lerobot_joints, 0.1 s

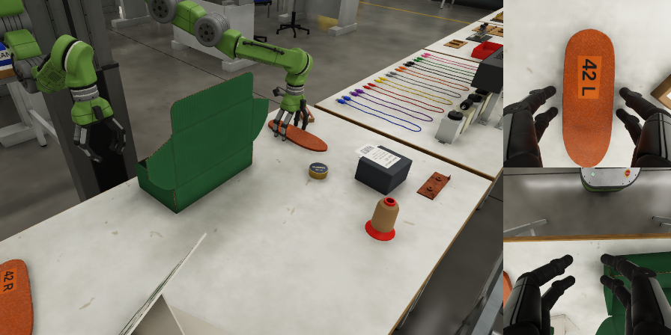R joints -3 -28 57 92 123 143 37, 441 -180 126, 18 0 -98, 0 100 0, 40, tips 18 -28 146, 18 28 146, -18 28 147, -18 -27 147. L joints 24 38 20 26 32 -101 -84, 596 429 15, 0 0 -100, 2 100 0, 94, tips 19 56 147, 18 -55 147, -18 -55 147, -18 55 147. Torso joints 791. Base. Camera 1258 -470 663, -55 58 -60, 71 70 3
{"right_j1.pos": -3.2, "right_j2.pos": -28.2, "right_j3.pos": 57.2, "right_j4.pos": 91.6, "right_j5.pos": 123.2, "right_j6.pos": 142.9, "right_j7.pos": 36.6, "right_grip.pos": 32, "right_thumb_x.pos": 18.4, "right_thumb_y.pos": -28.0, "right_thumb_z.pos": 146.4, "right_index_x.pos": 18.4, "right_index_y.pos": 28.1, "right_index_z.pos": 146.3, "right_middle_x.pos": -18.4, "right_middle_y.pos": 28.3, "right_middle_z.pos": 146.8, "right_ring_x.pos": -18.4, "right_ring_y.pos": -27.4, "right_ring_z.pos": 146.6, "left_j1.pos": 24.2, "left_j2.pos": 37.7, "left_j3.pos": 19.9, "left_j4.pos": 26.4, "left_j5.pos": 31.6, "left_j6.pos": -101.4, "left_j7.pos": -83.7, "left_grip.pos": 75, "left_thumb_x.pos": 18.9, "left_thumb_y.pos": 55.6, "left_thumb_z.pos": 147.0, "left_index_x.pos": 18.4, "left_index_y.pos": -54.7, "left_index_z.pos": 147.0, "left_middle_x.pos": -18.4, "left_middle_y.pos": -54.7, "left_middle_z.pos": 147.0, "left_ring_x.pos": -18.4, "left_ring_y.pos": 55.4, "left_ring_z.pos": 146.6, "t1.pos": 791.4, "forward.pos": 0.0, "left.pos": 0.0, "turn_left.pos": 0.0}

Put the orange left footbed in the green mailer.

{"right_j1.pos": -3.2, "right_j2.pos": -28.2, "right_j3.pos": 57.2, "right_j4.pos": 91.6, "right_j5.pos": 123.2, "right_j6.pos": 143.0, "right_j7.pos": 36.6, "right_grip.pos": 32, "right_thumb_x.pos": 18.0, "right_thumb_y.pos": -28.4, "right_thumb_z.pos": 146.6, "right_index_x.pos": 18.4, "right_index_y.pos": 28.0, "right_index_z.pos": 146.7, "right_middle_x.pos": -18.4, "right_middle_y.pos": 28.5, "right_middle_z.pos": 146.5, "right_ring_x.pos": -18.4, "right_ring_y.pos": -27.7, "right_ring_z.pos": 146.7, "left_j1.pos": 24.3, "left_j2.pos": 37.3, "left_j3.pos": 20.4, "left_j4.pos": 26.5, "left_j5.pos": 31.9, "left_j6.pos": -101.8, "left_j7.pos": -83.6, "left_grip.pos": 75, "left_thumb_x.pos": 18.8, "left_thumb_y.pos": 55.7, "left_thumb_z.pos": 146.9, "left_index_x.pos": 18.4, "left_index_y.pos": -54.9, "left_index_z.pos": 147.0, "left_middle_x.pos": -18.4, "left_middle_y.pos": -55.0, "left_middle_z.pos": 147.0, "left_ring_x.pos": -18.4, "left_ring_y.pos": 55.6, "left_ring_z.pos": 146.7, "t1.pos": 791.4, "forward.pos": -0.1, "left.pos": 0.0, "turn_left.pos": 0.0}
